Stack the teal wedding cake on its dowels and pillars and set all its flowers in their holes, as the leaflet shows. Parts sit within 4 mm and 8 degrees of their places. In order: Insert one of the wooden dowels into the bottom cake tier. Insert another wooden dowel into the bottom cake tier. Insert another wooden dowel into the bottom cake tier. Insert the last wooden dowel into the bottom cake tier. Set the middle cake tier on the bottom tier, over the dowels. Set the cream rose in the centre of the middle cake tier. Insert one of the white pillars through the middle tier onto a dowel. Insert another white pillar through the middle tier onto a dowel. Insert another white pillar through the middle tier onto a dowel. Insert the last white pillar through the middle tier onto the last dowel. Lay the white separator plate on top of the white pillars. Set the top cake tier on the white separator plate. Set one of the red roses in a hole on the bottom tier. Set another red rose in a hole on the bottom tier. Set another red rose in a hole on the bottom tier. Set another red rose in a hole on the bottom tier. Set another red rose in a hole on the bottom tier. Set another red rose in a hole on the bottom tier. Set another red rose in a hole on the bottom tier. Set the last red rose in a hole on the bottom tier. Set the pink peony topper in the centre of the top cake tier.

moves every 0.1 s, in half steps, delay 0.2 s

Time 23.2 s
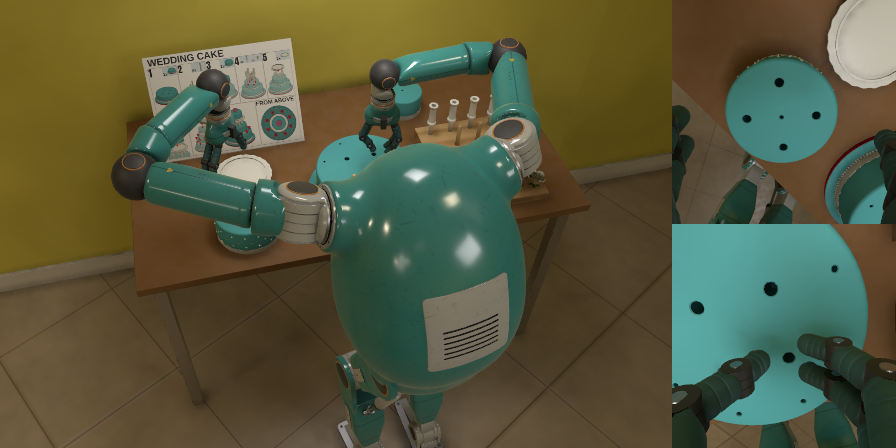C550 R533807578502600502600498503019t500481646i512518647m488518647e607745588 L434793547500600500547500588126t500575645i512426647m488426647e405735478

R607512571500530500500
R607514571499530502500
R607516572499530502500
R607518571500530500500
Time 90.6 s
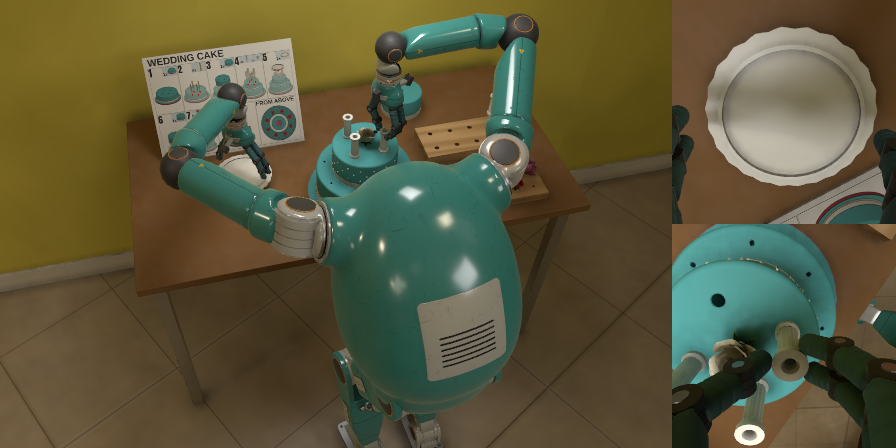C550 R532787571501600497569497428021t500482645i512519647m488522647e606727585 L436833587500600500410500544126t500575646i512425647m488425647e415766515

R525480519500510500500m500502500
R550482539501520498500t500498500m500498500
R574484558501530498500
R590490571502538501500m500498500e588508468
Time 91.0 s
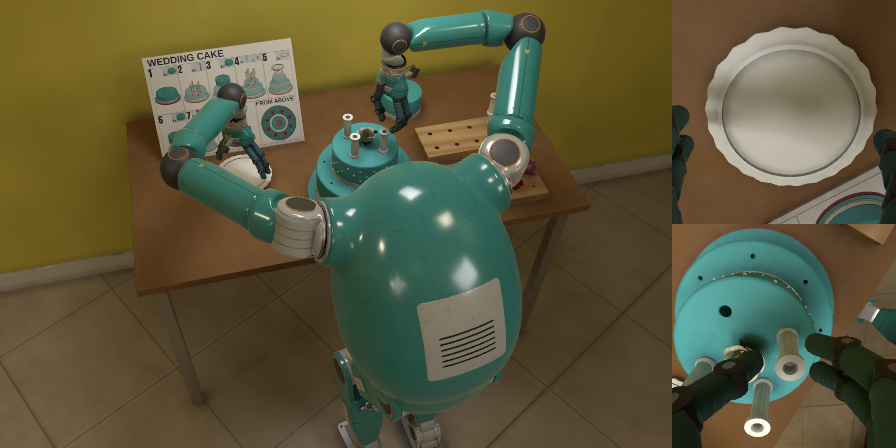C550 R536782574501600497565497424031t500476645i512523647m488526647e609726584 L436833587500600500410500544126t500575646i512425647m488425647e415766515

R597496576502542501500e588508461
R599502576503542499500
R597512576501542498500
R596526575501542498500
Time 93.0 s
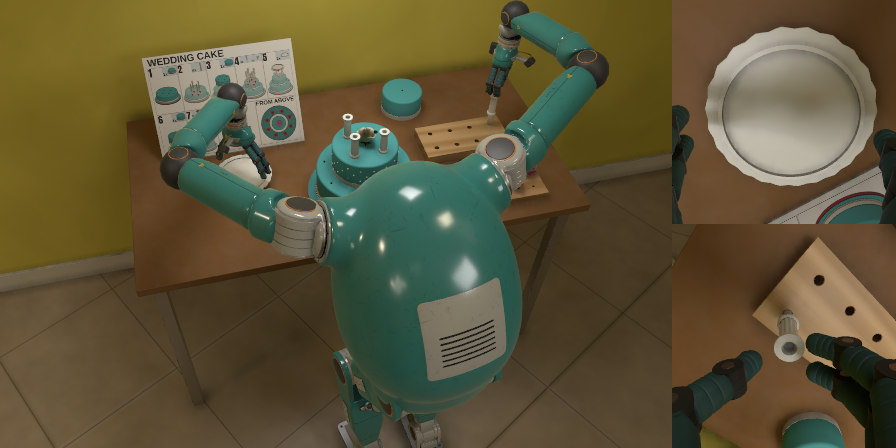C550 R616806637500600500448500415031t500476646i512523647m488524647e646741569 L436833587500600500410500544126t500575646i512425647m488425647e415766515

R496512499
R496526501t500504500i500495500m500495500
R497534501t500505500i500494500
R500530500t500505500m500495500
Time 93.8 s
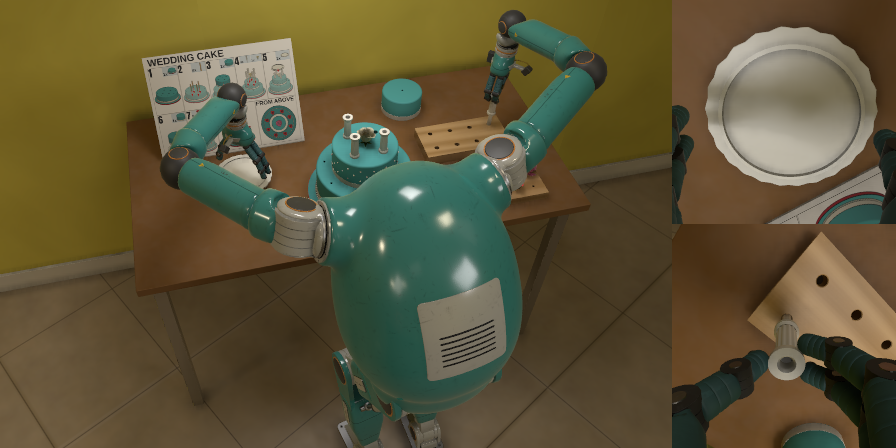C550 R615813637500600500448500415019t500481646i512517647m488518647e646743570 L436833587500600500410500544126t500575646i512425647m488425647e415766515

Rt500506497i500496498m500496498
Rt500510496i500495497m500495497
R500498500m500494498
R500484500t500509497i500494498
R498468499
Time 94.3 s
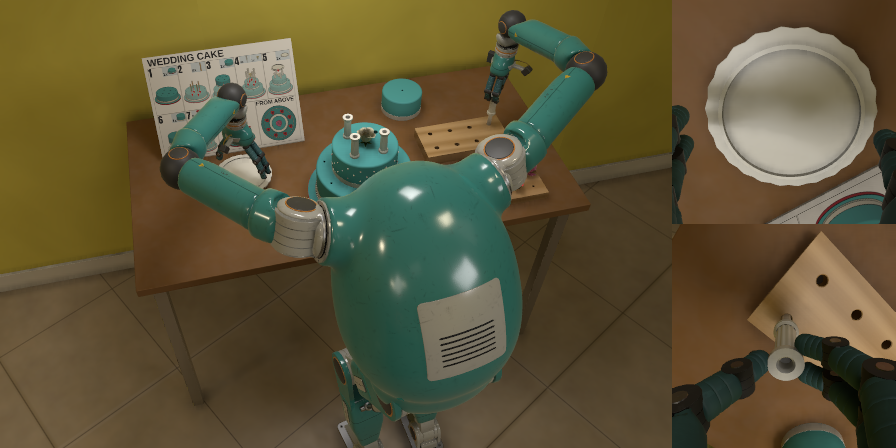C550 R615813637500600500448500415017t500482645i512516647m488517646e646743570 L436833587500600500410500544126t500575646i512425647m488425647e415766515

R497460497i500493498m500493498
R491460495500496500500
R469458486498488499500
R444454471499480497500
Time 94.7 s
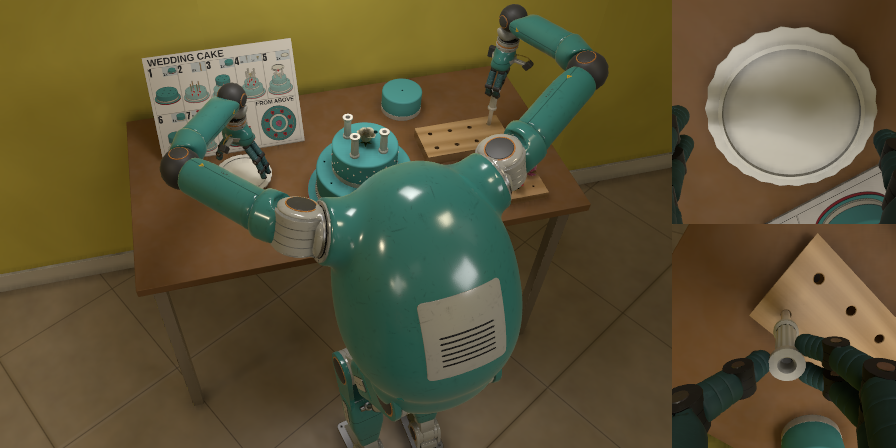C550 R615808637500600500448500415017t500483645i512516647m488517647e646741569 L436833587500600500410500544126t500575646i512425647m488425647e415766515

R421446460499474497500
R407440451499468497500e483476507
R399438448497464497500
R399436448497464497500
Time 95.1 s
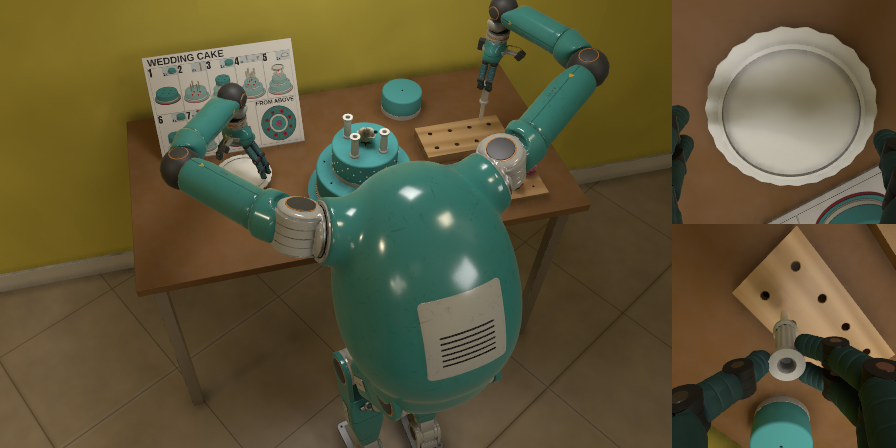C550 R604797632501600500460500408016t500483645i512516647m488517647e645739569 L436833587500600500410500544126t500575646i512425647m488425647e415766515

R398438446498464499500
R398440446500464500500
R398442446498466499500e448470525
R396444445497466501500e442466523
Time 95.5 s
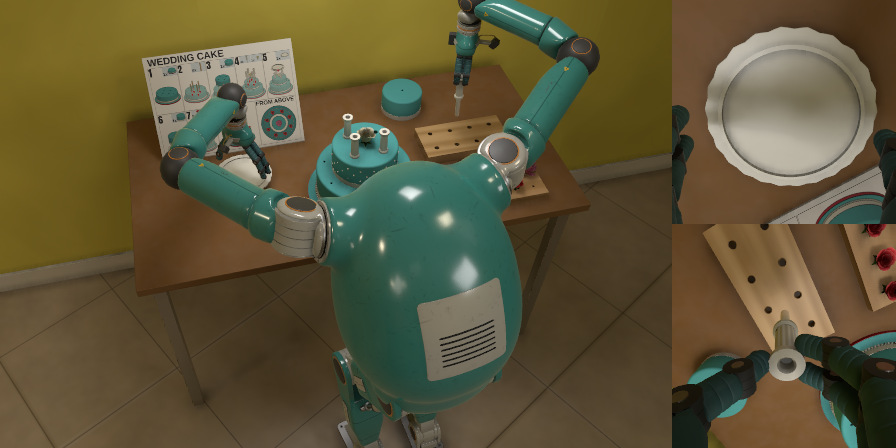C550 R583784620504600500486500401016t500483645i512516647m488517647e639734573 L436833587500600500410500544126t500575646i512425647m488425647e415766515

R395448443499464504500
R393454440499464504500
R392462438499464504500
R391472440499466504500
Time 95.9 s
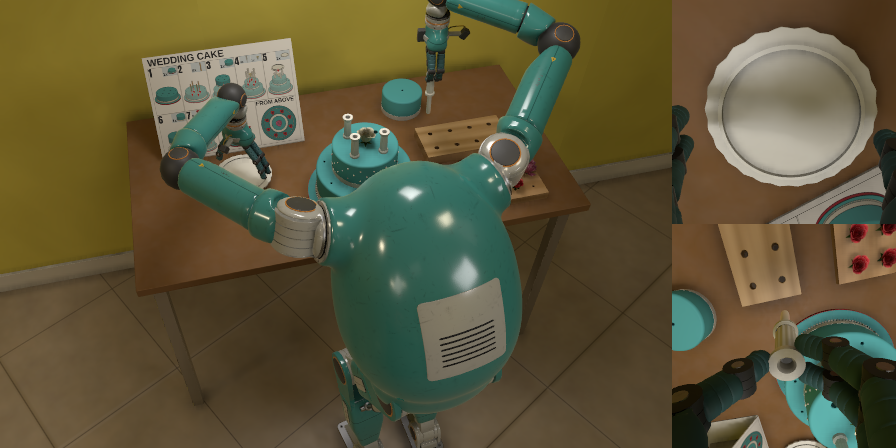C550 R561772608503600501512500401016t500483645i512516647m488517647e626727578 L436833587500600500410500544126t500575646i512425647m488425647e415766515

R396488443499468504500e424480515
R406500446499470504500
R433508461499478504500
R459510476499486502500
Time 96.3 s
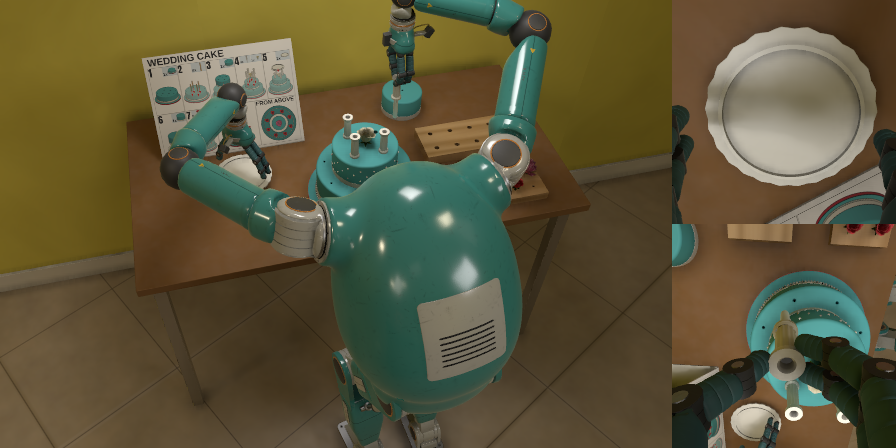C550 R538766595501600501537500407016t500483645i512516647m488517647e610723582 L436833587500600500410500544126t500575646i512425647m488425647e415766515

R482508490
hold
R500500500499500502500
hold
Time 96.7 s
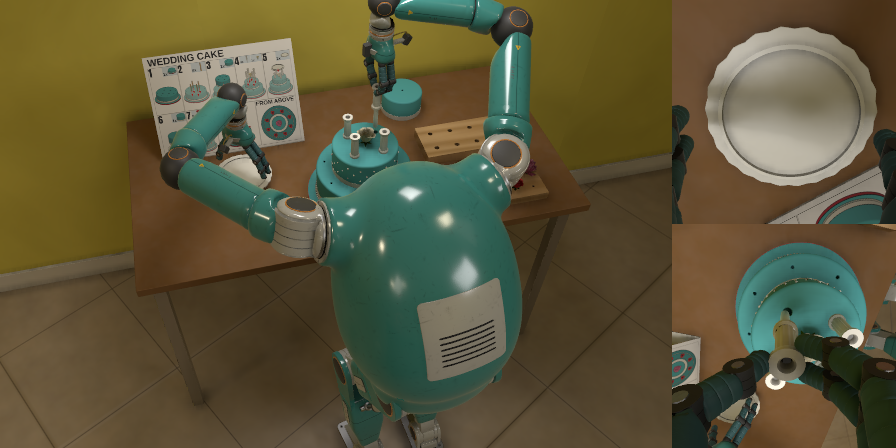C550 R527767589501600501548500412016t500483645i512516647m488517647e601722584 L436833587500600500410500544126t500575646i512425647m488425647e415766515

R502502501
R504510501496500501500
R506520502493500502500
R503528503
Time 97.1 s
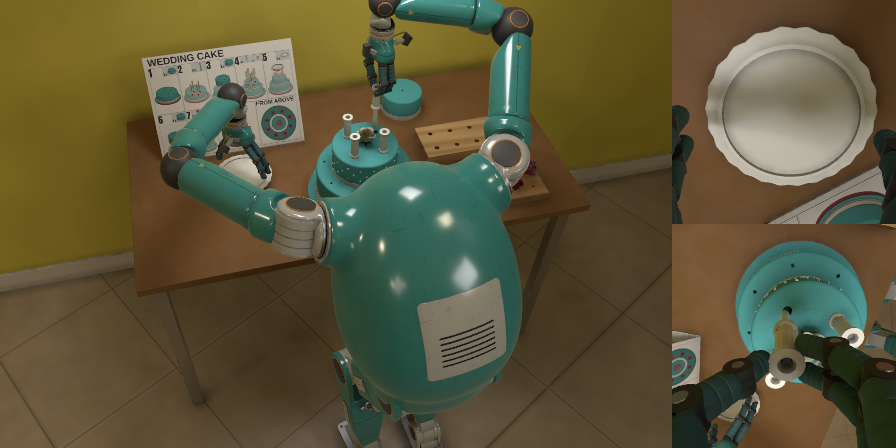C550 R527768589500600500548500412016t500483645i512516647m488517647e602722584 L436833587500600500410500544126t500575646i512425647m488425647e415766515

R501532503
R500540500
R500548500
R500552500
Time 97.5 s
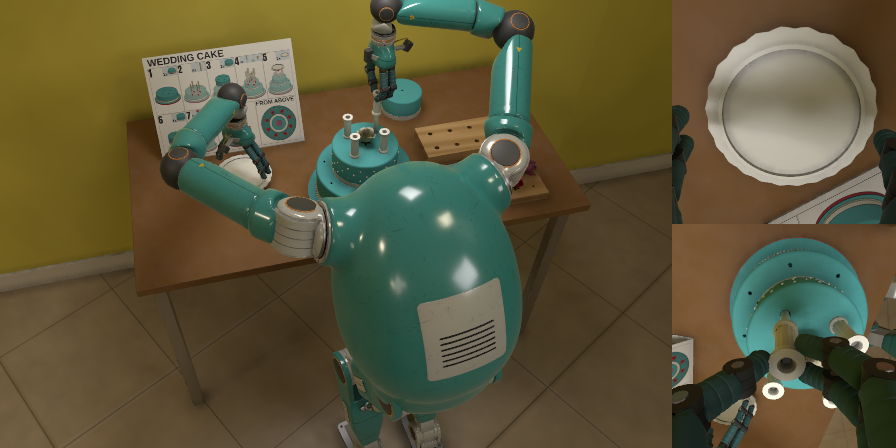C550 R528773589499600497548498412016t500483645i512516647m488517647e603725585 L436833587500600500410500544126t500575646i512425647m488425647e415766515

R500550500
R500542500e503508503
R500532500e501506503
R499518502
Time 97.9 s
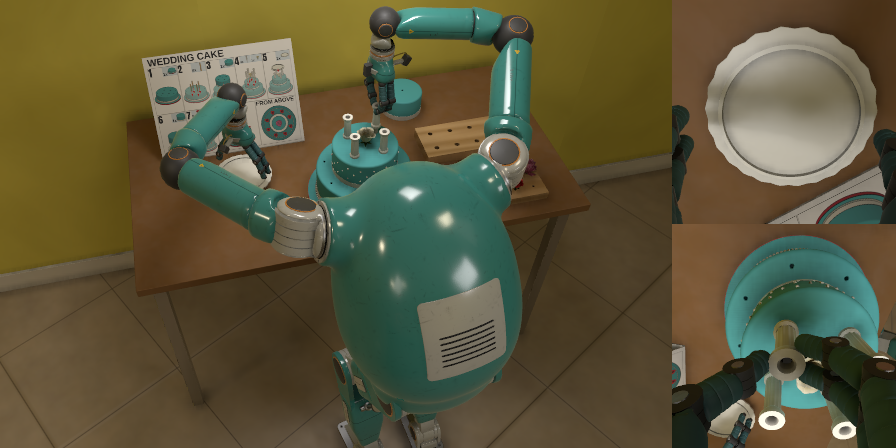C550 R528784589499600497548498412016t500483645i512516647m488517647e604730587 L436833587500600500410500544126t500575646i512425647m488425647e415766515

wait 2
Lt500501500
Lt500505497i500496498m500496498
Lt500514492i500486493m500486493
Lt500522484i500477486m500477486
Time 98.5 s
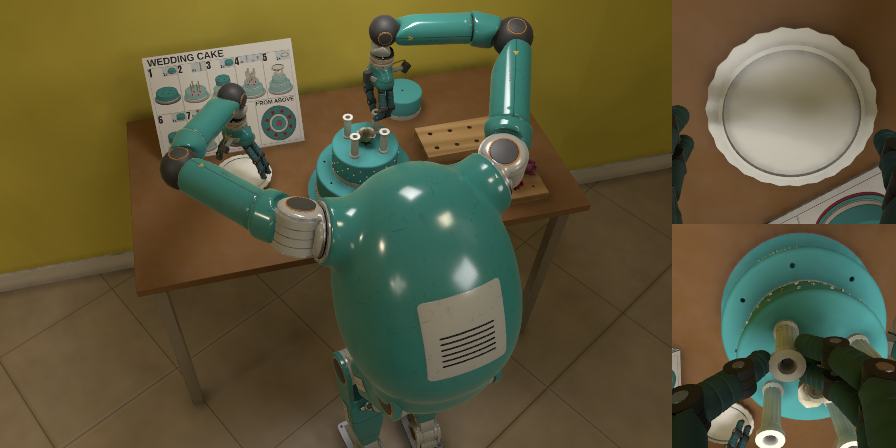C550 R528788589499600497548498412016t500483645i512516647m488517647e604730587 L436833587500600500410500544126t500575646i512425647m488425647e415766515

Lt500523482i500476484m500477484
Lt500515487m500484488
Lm500491493
hold
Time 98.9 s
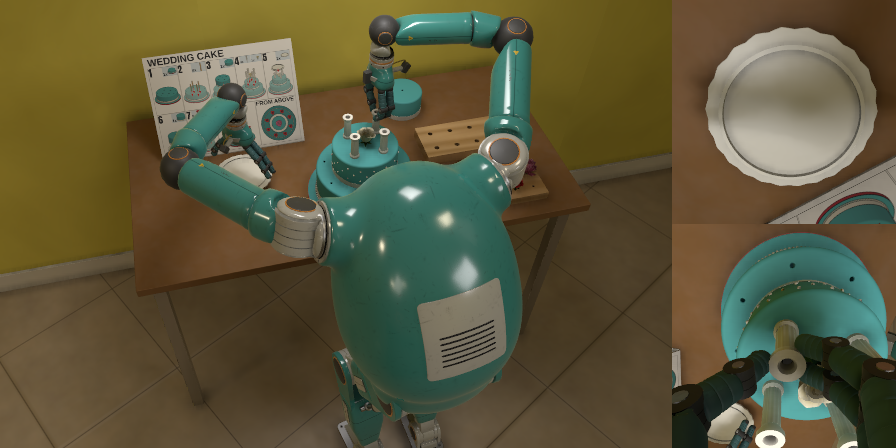C550 R528788589499600497548498412016t500483645i512516647m488517647e604730587 L436833587500600500410500544126t500594633i512406636m488406636e415766515

Lt500501499
Rt500506498i500495498m500494498 L499502502t500498502i500503502m500504502
R501502503t500502499i500498499m500498499 L498514506i500502501m500502501
R501500503t500499500i500501500m500501500 L497530510i500503501m500503501
Rt500498500i500502500m500502500 L494546513t500497502i500501501m500501501
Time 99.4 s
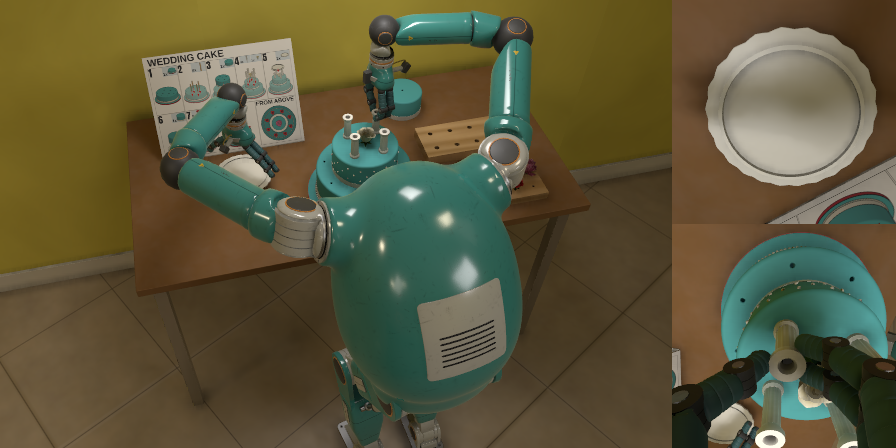C550 R528788589499600497548498412016t500483645i512516647m488517647e604730587 L436833587500600500410500544126t500601626i512398629m488398629e415766515

R499498502t500497500i500503500m500503500 L494556513t500497503i500503502m500503502
R500488500t500495500i500504500m500504500 L497550510t500494505i500506503m500506503
R502478501i500505500 L499538504i500504502m500505502
R504470508498494506500t500489500i500512500m500511500 L500520500t500494505i500504502m500505502
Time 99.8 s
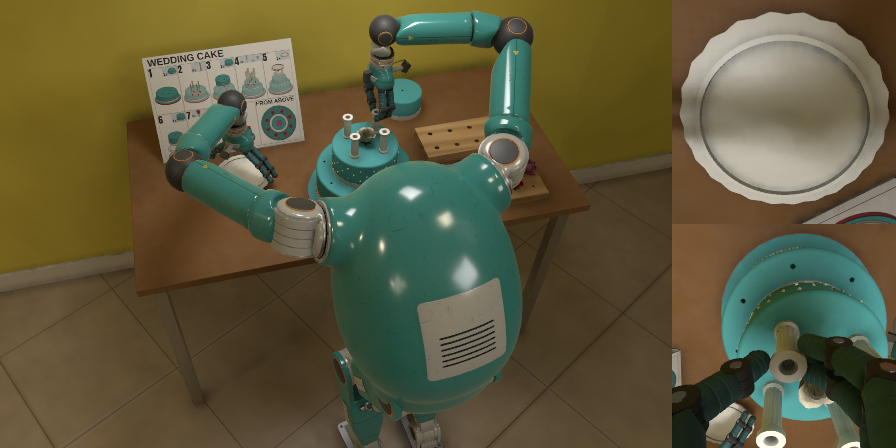C550 R528788589499600497548498412021t500481645i512518647m488520647e604730587 L435842589500600500410500544126t500598629i512401631m488401631e418771518

R510468516493486515500t500482500i500519500m500518500 L500506500t500495504i500505503m500505503
R519476531486476523500t500475500i500525500m500524500 Lt500495504m500506504
R528486545482468530500t500472500i500527499m500527499 Lt500494504i500505503
R536504558477462532500t500472500i500528499m500528499 Lt500495504i500505504m500504503
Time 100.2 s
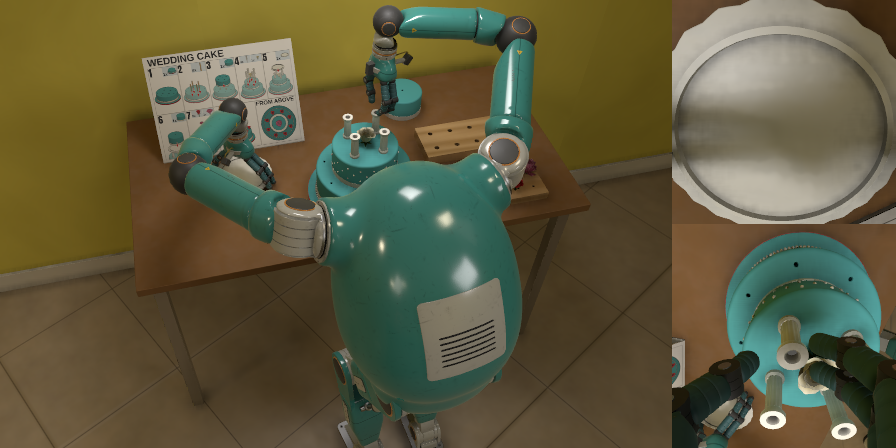C550 R529782591494600495552498415042t500470645i512529647m488529647e607730586 L435847590500600500410500544126t500592635i512407634m488408635e418773518

R539520561475460532500t500471500i500528500m500528500 Lt500499501i500500501m500499500
R535532553476462528500t500482501i500517501m500517501 Lt500495502i500503501m500503501
R528534543478466522500i500512499m500511499 Lt500491504i500507503m500507503
R520528530482476515500t500495499 Lt500488506i500510504m500510505
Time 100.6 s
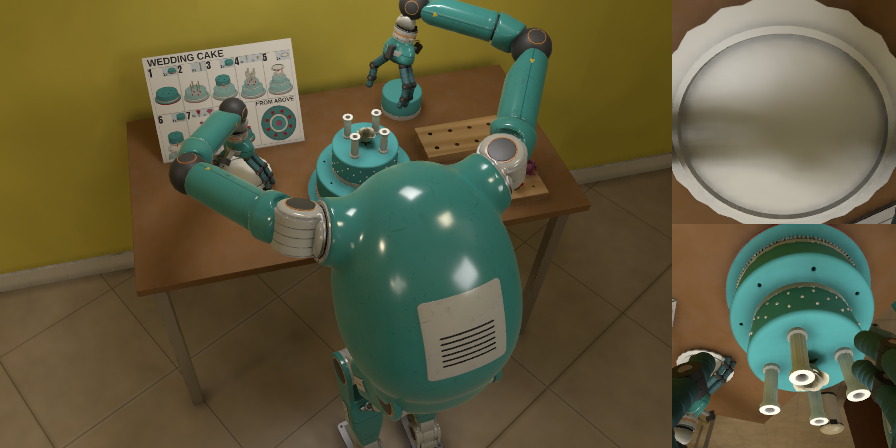C550 R535782601476593473573499432109t500436646i512562647m488563647e617739587 L435847590500600500410500544126t500589637i512410637m488410637e418773518

R513518519489486509500t500497499i500503499m500503499
R506508508t500498499
R501502503500498500500
hold
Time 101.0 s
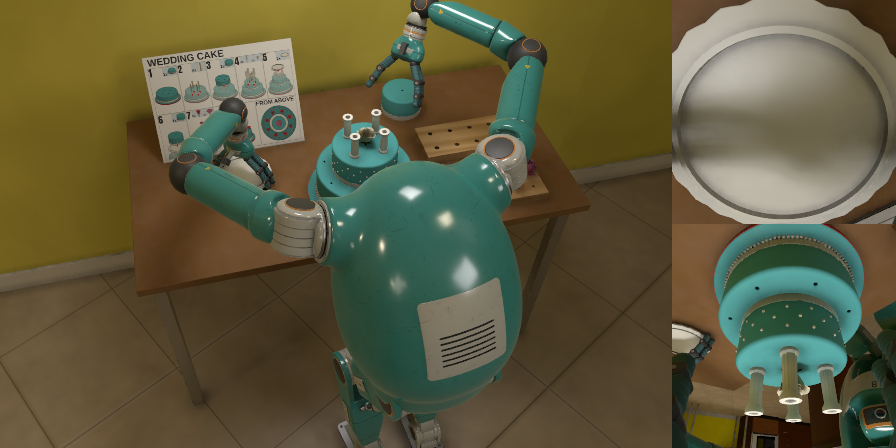C550 R540787608472585455585500447126t500425646i512574646m488573646e616746589 L435847590500600500410500544126t500588637i512412637m488412637e418773518

hold
L500486500
L503466499
L515436499
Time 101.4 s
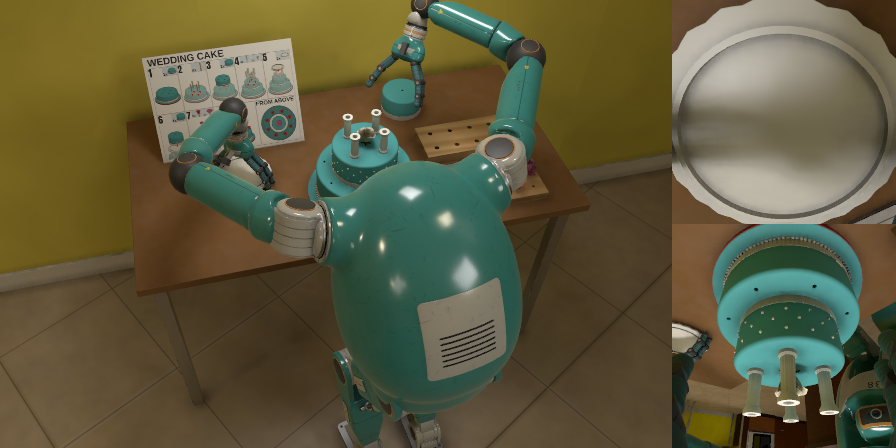C550 R540788608472585455585500448126t500425646i512574646m488574646e615747589 L435847590500600500410500544126t500588638i512412637m488412637e418773518

L531414495498498499500
L549404491497498501500
L563404489
L574406486
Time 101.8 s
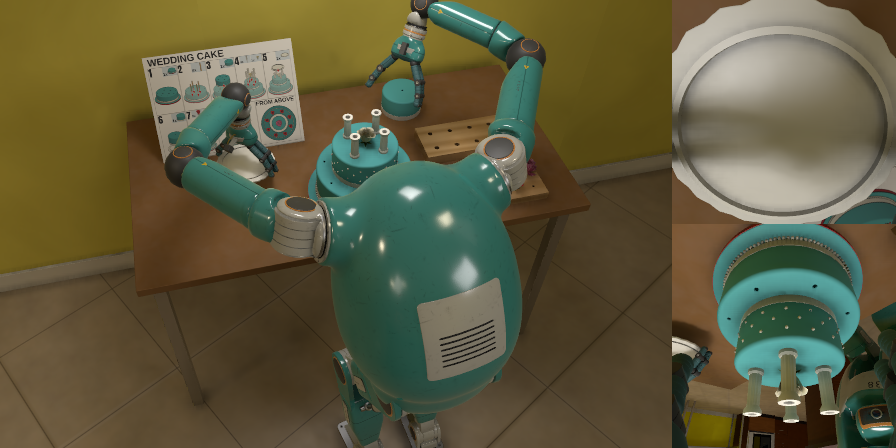C550 R540788608472585455585500448126t500425646i512574646m488574646e615746589 L439832589500600500410500544126t500588638i512412637m488412637e417767518

L576410485
L578410485
L576410487501498498500
L576410487503498497500
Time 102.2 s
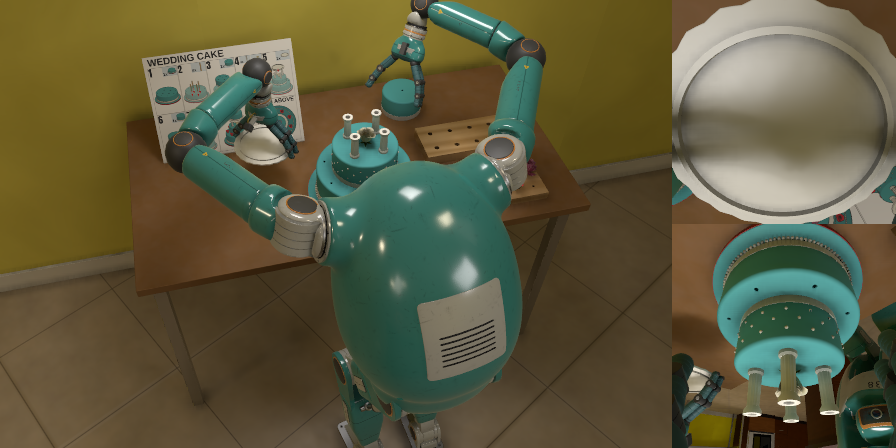C550 R540788608472585455585500448126t500425646i512574646m488574646e615746589 L455812586499600500410499543126t500588638i512412637m488412637e419758520

L578412485503498497500e524456518
L582416487503500497500e531454523
L588424487503500497500e538456527
L597436485
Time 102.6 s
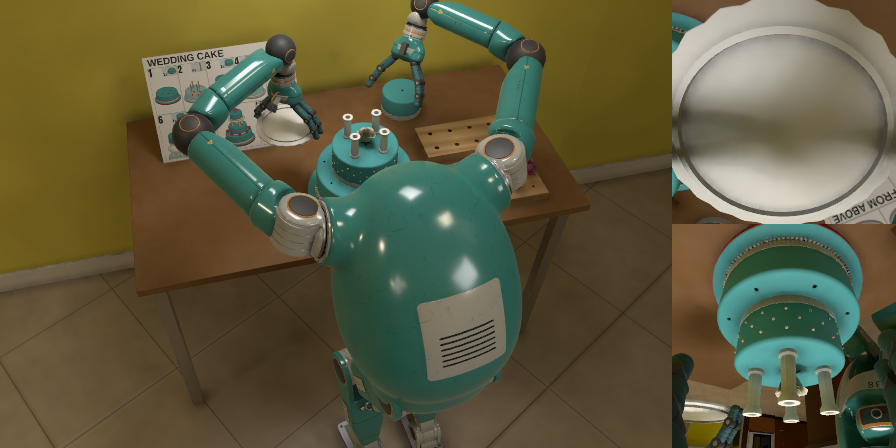C550 R540788608472585455585500448126t500425646i512574646m488574646e615747589 L472793583501600502409500542126t500588638i512412637m488412637e424749524

L604450483500502500500e560448534
Re501496498 L610462485497502501500e572448538
L612472486495502503500e578464540
L609482487496502501500
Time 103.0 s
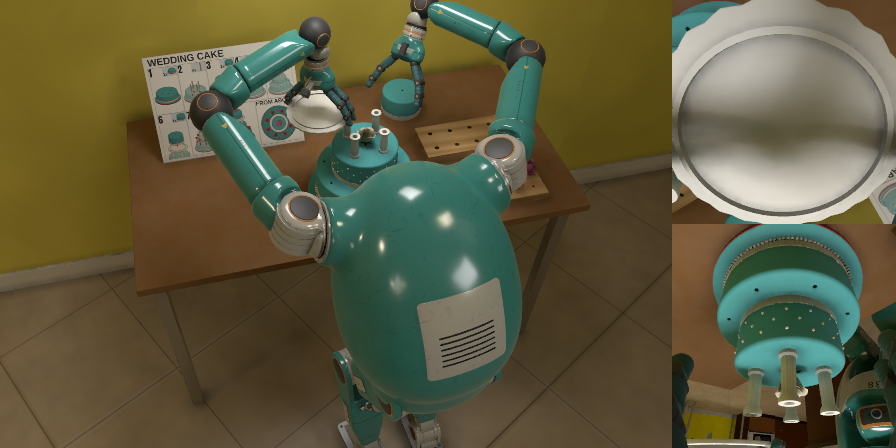C550 R540788608472585455585500448126t500425646i512574646m488574646e615747589 L494780580501600503409499542126t500588638i512412637m488412637e434739531

R500504500 L600490488496502501500
L574494492
L546496496
L521498499
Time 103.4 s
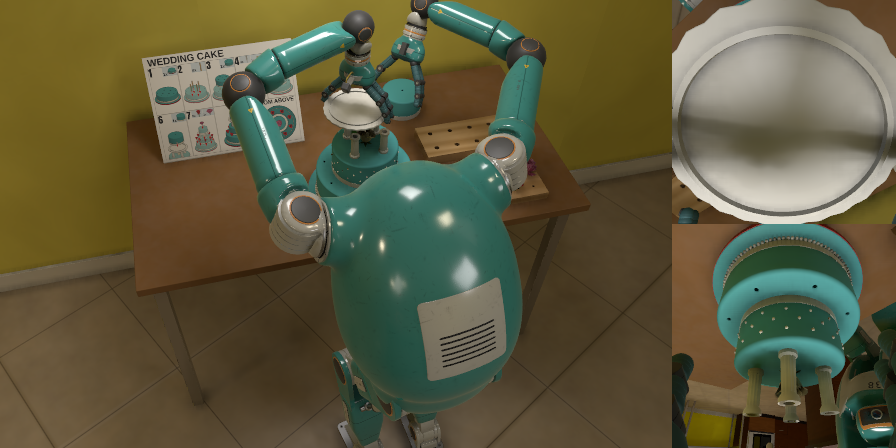C550 R540788608472585455585500448126t500425646i512574646m488574646e615746589 L516776577499600500410500544126t500587638i512412637m488412637e451733540

hold
hold
hold
L499516502
L499532502503502499500
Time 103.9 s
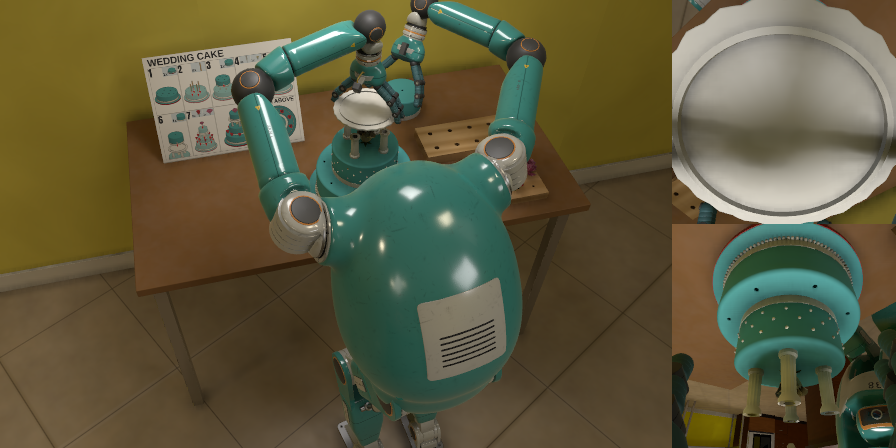C550 R540788608472585455585500448126t500425646i512574646m488574646e615746589 L520776577500600500410500544126t500587638i512412637m488412637e456732541

L499544504504502499500
L501546504504500499500t500490505i500509505m500509505
L501540503
L500528500
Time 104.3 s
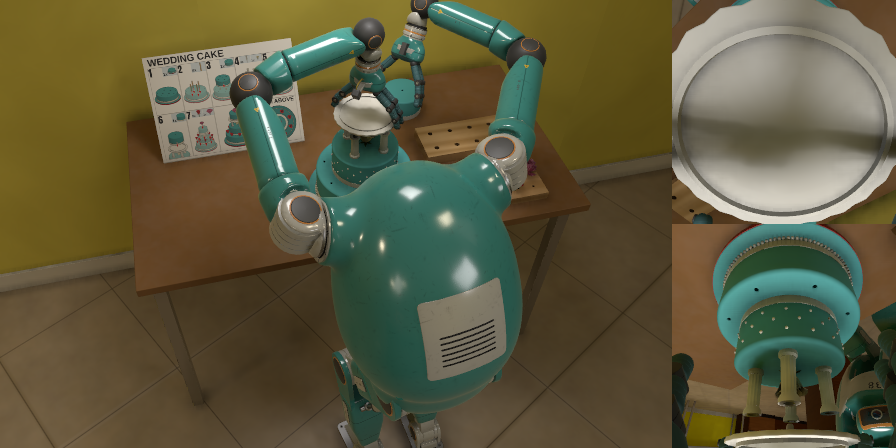C550 R540788608472585455585500448126t500425646i512574646m488574646e615746589 L520782577500600502410499544126t500587638i512412637m488412637e455735542

L500516500
hold
hold
R501506509500508500500 L500504500t500495502i500504502m500504502
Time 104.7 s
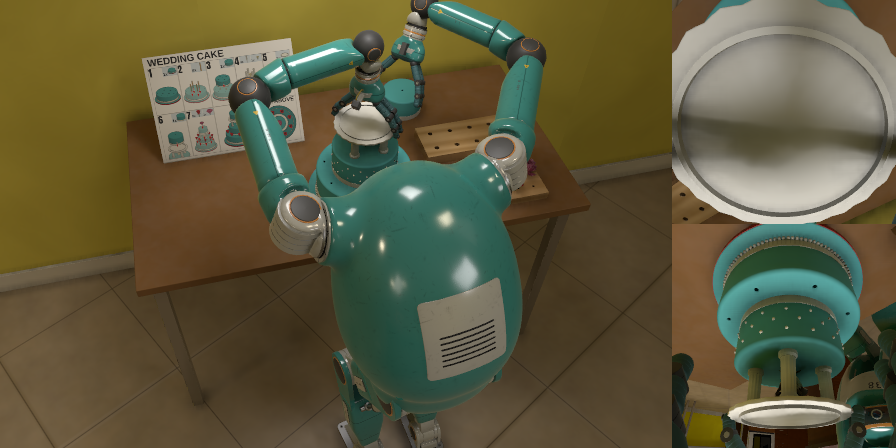C550 R540788608472585455585500448126t500425646i512574646m488574646e615746589 L521788577501600502410500544126t500588638i512412637m488412637e454739542

R506512521501516498500 Lt500499500i500500501m500500501
R511522537503530497500 Lt500501499i500498499m500498499
R515530551506544496500 Lt500503498i500497498m500497498
R520538563504554495500 L500500500t500504497i500496497m500497497
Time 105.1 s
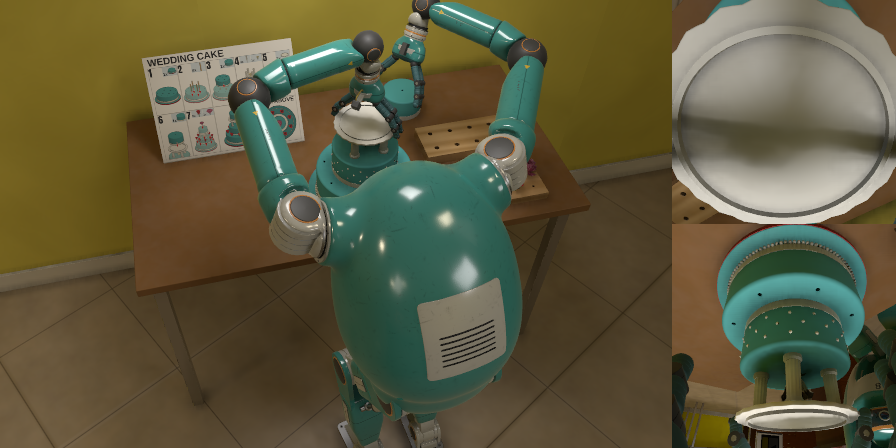C550 R540789610470585457582500443126t500425646i512574646m488574646e616746588 L521789577501600502410500544126t500588637i512411637m488411637e454739542

R520542569504560495500 L500496500t500510492i500491494m500492494
R518544573504560493500 L500484500t500511490i500490494m500489493
R518544573504560493500 L496472499500502500500t500509492
R517546571502562492500 L482456492503508497500
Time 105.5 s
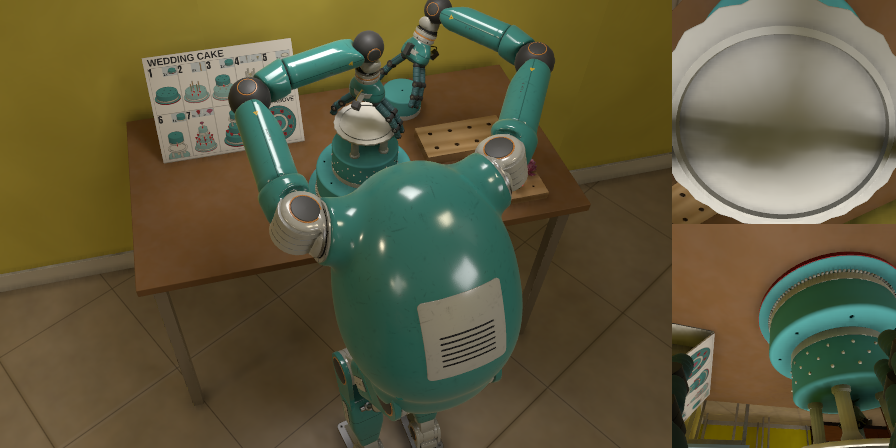C550 R543797623460588473555500416126t500425646i512574646m488574646e621748587 L520789577501600502410499544126t500593633i512406634m488407634e454739542

R517546571502562492500 L462444481508516496500
R515546570501560492500 L437438467511526493500
R515546570501560492500e480502508 L419438459514534490500
R513546569498560493500 L406446453514536490500
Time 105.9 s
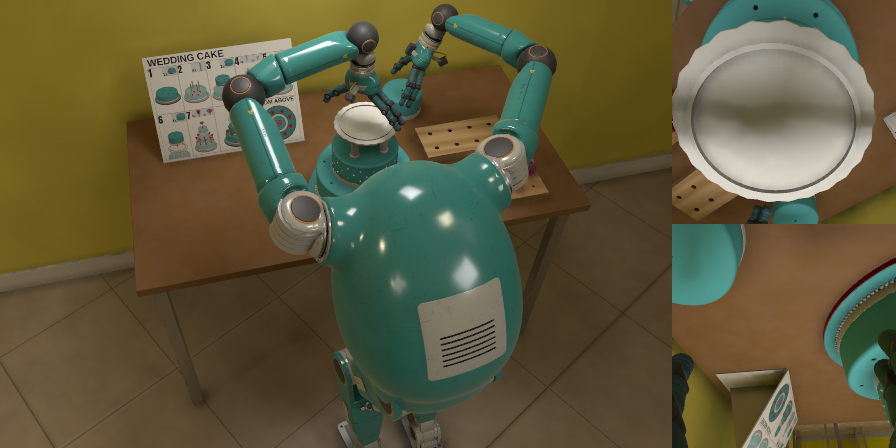C550 R547807640458590495512500401126t500425646i512574646m488574646e622750587 L516780576502600505413500550126t500602626i512398629m488398629e449735539

R513546569498560493500 L400456451512536489500
R513544565498556493500 L398462450511536487500
R511538556497550495500 L398464450511534485500
R508528540499538496500 L406466453509532486500i500499500
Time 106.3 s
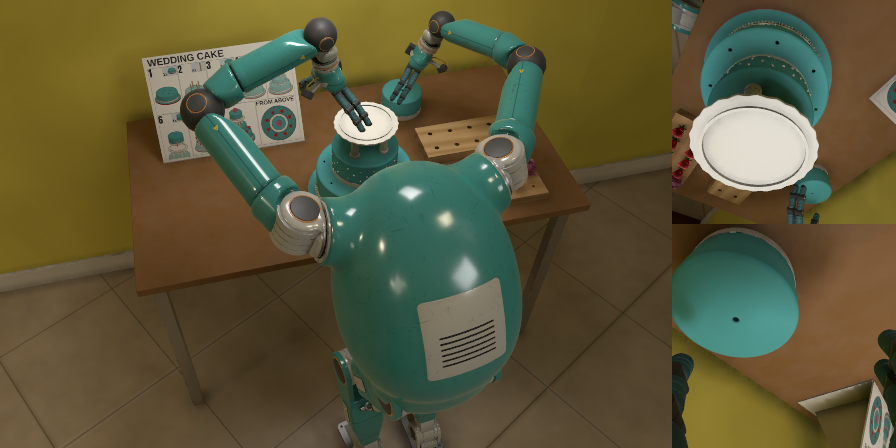C550 R550817655464593512467499406126t500425646i512574646m488574646e616752589 L497768566513598514429499570126t500602626i512398629m488398629e428735524

R505518523499524496500 L417470458508528488500
R503506511 L440478472505520491500
L463488484502512494500i500501500
L485494493501506498500
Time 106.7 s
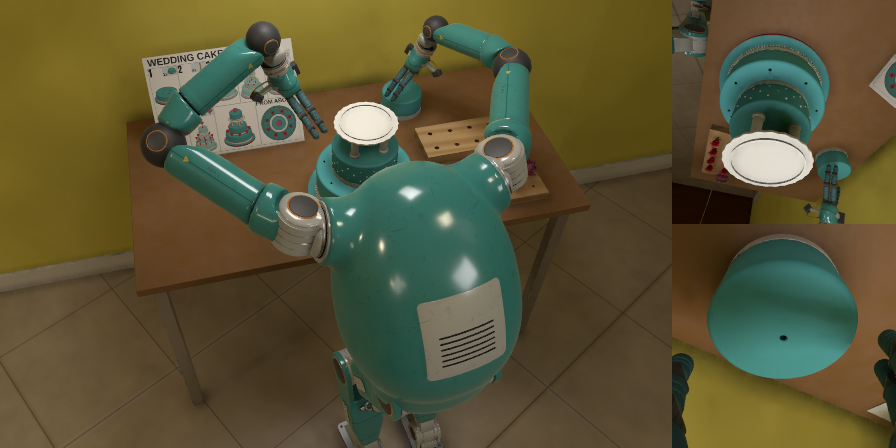C550 R552823665472594520442500419126t500425646i512574646m488574646e609755592 L477760556527595517448500585126t500602626i512397628m488398628e411739503

L496498499
R500500500
hold
R500502500
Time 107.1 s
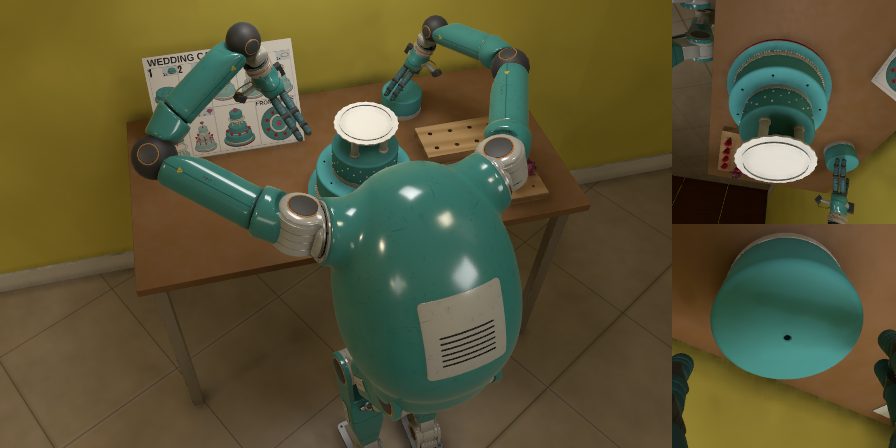C550 R552823665473594520441500419126t500425646i512574646m488574646e608755592 L472758554530594516453500588126t500602626i512398629m488398628e409740498

R498510499
R496522499
R498534499
R500542500t500504500i500495500m500495500
R500538500t500505500i500494500m500494500
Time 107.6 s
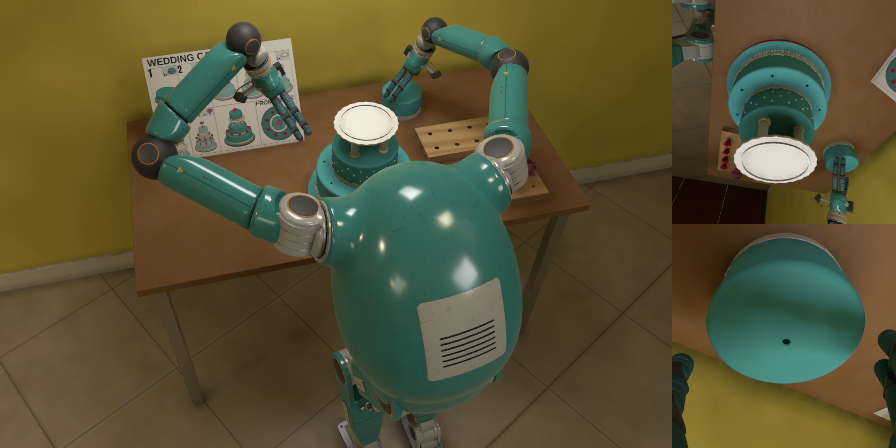C550 R551826665473594520441500419126t500425646i512574646m488574646e608756592 L472758554530594516453500588126t500602626i512398629m488398628e409740498

R500528500
R500514500t500504500i500495500m500495500
Rt500504500i500500501m500500501
hold
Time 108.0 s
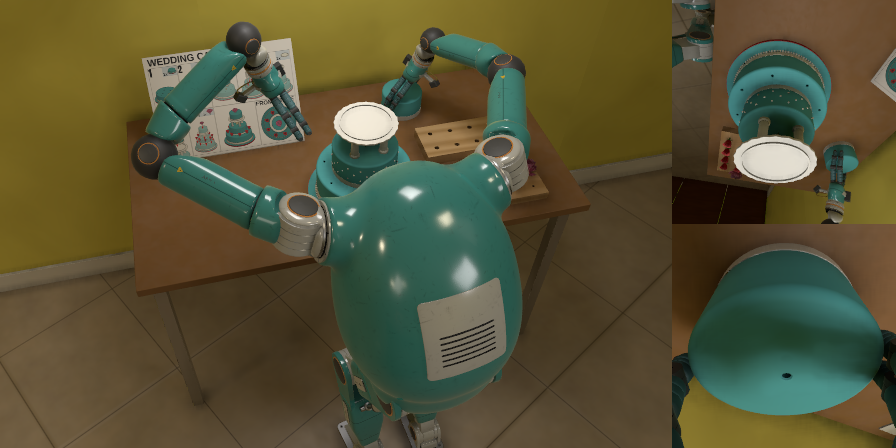C550 R551833665473594520441500419123t500429646i512569646m488569646e607760592 L472758554530594516453500588126t500602626i512398629m488398628e409740498

Rt500505502i500493502m500493502
Rt500517504i500481503m500481503
Rt500530504i500471503m500471503
Rt500535503i500471503m500472503
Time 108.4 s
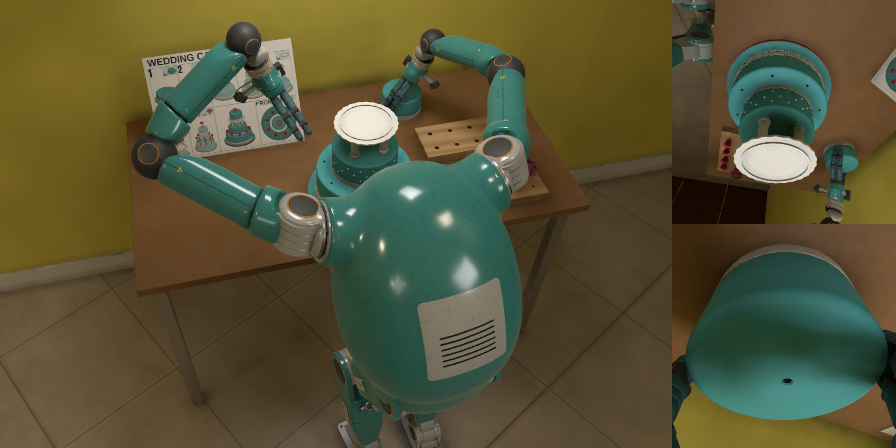C550 R551834665473594520441500419121t500432646i512570647m488570647e607761592 L472758554530594516453500588126t500602626i512398629m488398628e409740498

Rt500535503
R501498503m500473503
R501484503m500472503
R501466498
R494430487501492503500
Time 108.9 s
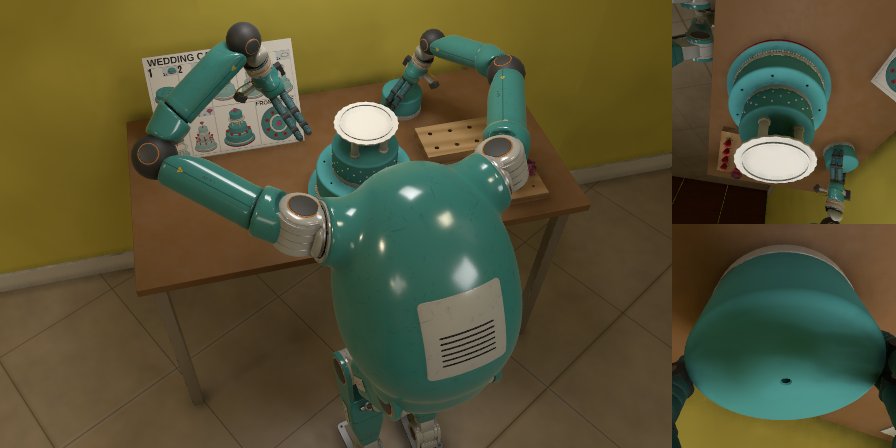C550 R551834665473594520441500419117t500433646i512566647m488566647e607761592 L472758554530594516453500588126t500602626i512398629m488398628e409740498

R486404470501480503500
R482390452501470503500
R480396439501462503500
R477404434501456503500
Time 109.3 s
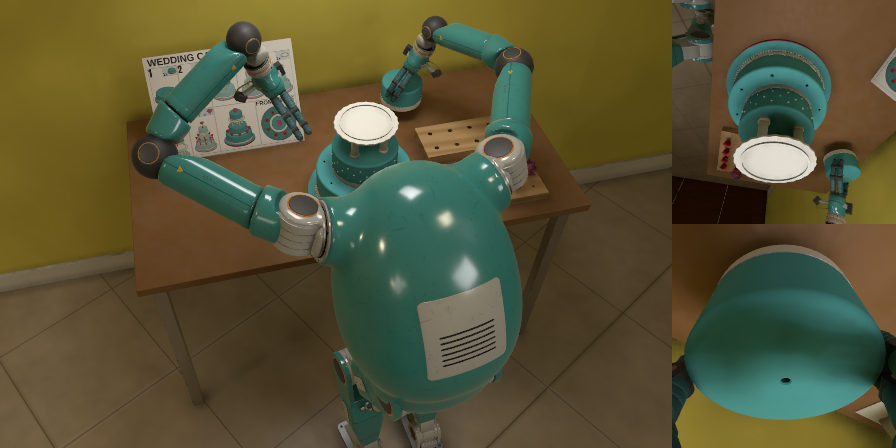C550 R550820661471594518449500414117t500433646i512566647m488566647e610754591 L472758554530594516453500588126t500602626i512398629m488398628e409740498

R474410431499454502500
R473410428499456502500e512460489
R473410426499456502500e510464489
R473408426499458502500e506466489
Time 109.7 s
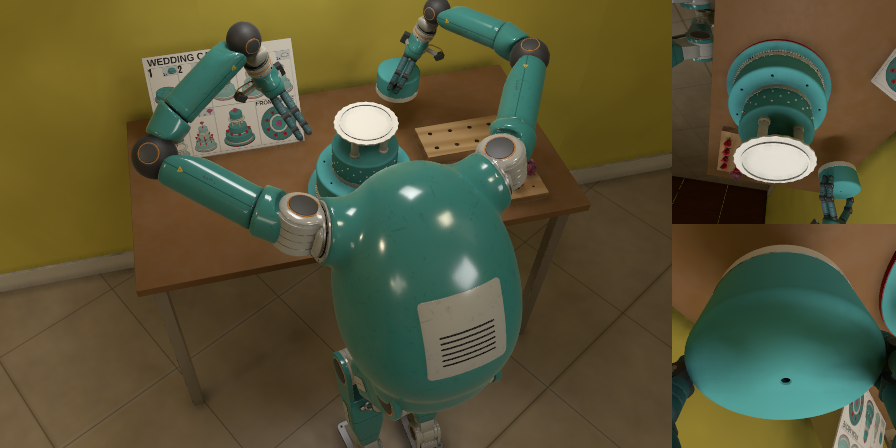C550 R545801646466594508479500402117t500433646i512566647m488566647e617746588 L472758554530594516453500588126t500602626i512398629m488398628e409740498

R473410428499460502500e501468490
R473410428499462502500e497466491
R473416422499462502500
R468422416499464502500
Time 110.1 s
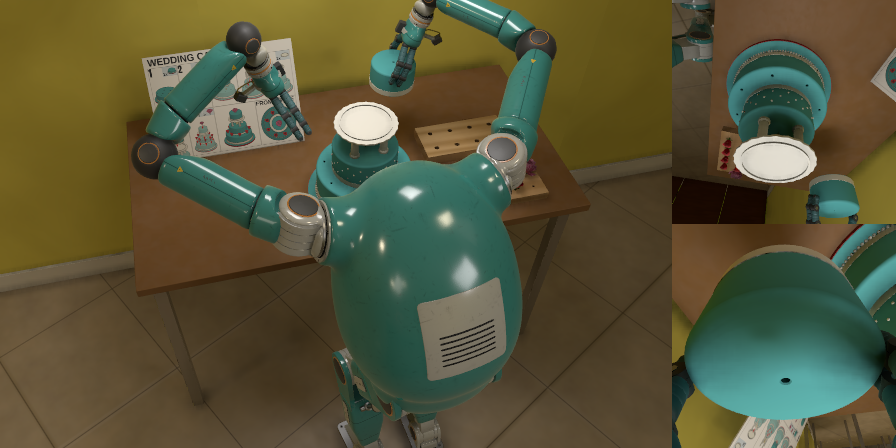C550 R540782631464593497509500400117t500433646i512566647m488566647e619738585 L472758554530594516453500588126t500602626i512398629m488398628e409740498

R466434409500464500500
R464450402500466500500
R462464397501466498500
R461478395499466497500
